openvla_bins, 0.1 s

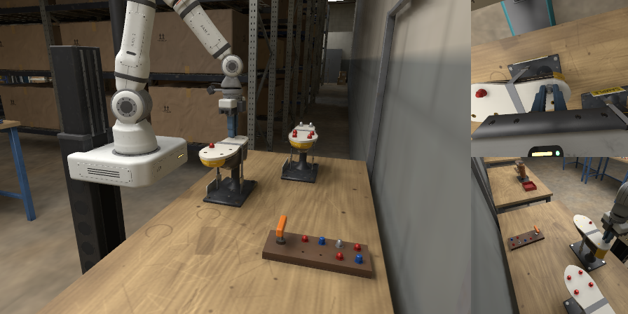R -10 -83 1073, 0 96 30, 44 -27 85, 13. Camera 442, 0 -95 -30

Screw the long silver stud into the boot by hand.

128 128 128 128 170 142 0
